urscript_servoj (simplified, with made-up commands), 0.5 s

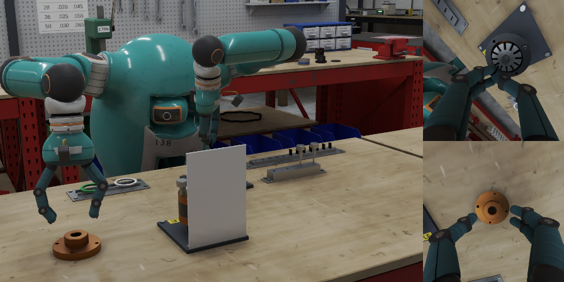R joints 105 71 -73 58 -89 87 -63, 650 -428 937, 14 -5 -99, -26 -96 1, 58, tips 0 -38 145, 12 37 146, -12 37 146. L joints 125 30 -79 79 -61 101 37, 420 -36 972, -30 13 -94, 70 -65 -31, 0, tips 0 5 144, 12 -5 146, -12 -3 145. Torso joints 404. Base. Camera 1627 -632 1320, -86 43 -26, 45 89 -2
right: servoj([1.8353, 1.2336, -1.2675, 1.0130, -1.5468, 1.5126, -1.1037])
right: rq_move(139)
right: set_thumb([0.000, -0.038, 0.145])
right: set_index([0.012, 0.037, 0.146])
right: set_middle([-0.012, 0.037, 0.146])
left: servoj([2.1835, 0.5179, -1.3734, 1.3867, -1.0678, 1.7708, 0.6408])
left: rq_move(255)
left: set_thumb([0.000, 0.005, 0.144])
left: set_index([0.012, -0.005, 0.146])
left: set_middle([-0.012, -0.003, 0.145])
set_torso([0.404])
set_base([0.000, 0.000, 0.0000])

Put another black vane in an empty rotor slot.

right: servoj([1.8348, 1.2345, -1.2672, 1.0135, -1.5465, 1.5124, -1.1040])
right: rq_move(138)
right: set_index([0.012, 0.036, 0.147])
left: servoj([2.1436, 0.5427, -1.3529, 1.3938, -1.0448, 1.7549, 0.6019])
left: set_thumb([0.000, -0.004, 0.140])
left: set_index([0.012, 0.004, 0.141])
left: set_middle([-0.012, 0.003, 0.143])
